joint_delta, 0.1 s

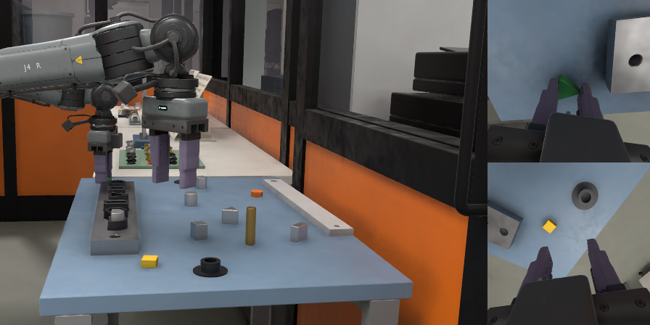R joints -9 -9 29 117 -12 -106 -50, 331 -376 152, 0 0 -100, 52 -86 0, 48. L joints -19 -1 4 104 -1 -84 -30, 314 267 27, 0 0 -100, -44 -90 0, 28. Torso joints 587. Base. Camera 100 -1255 333, 36 92 -17, 93 -36 3

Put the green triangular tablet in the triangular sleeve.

L495511462540508460521489 B500500500
